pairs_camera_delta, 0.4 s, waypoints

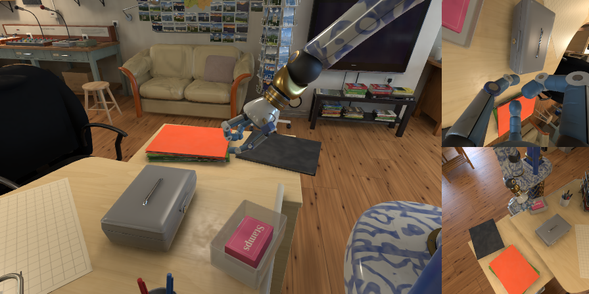R 29 3 628, -61 71 36, -68 -70 24, 9, tips 0 0 147, 17 9 108, -17 9 108. Camera 524, 0 -86 -51

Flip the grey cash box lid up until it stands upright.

position x=-77 y=+115 z=+35 rotation rx=+24.9 ry=-13.2 rz=-1.5 grip=+1 index index_x=-1 index_y=+1 index_z=+0 middle middle_x=+0 middle_y=+0 middle_z=+0
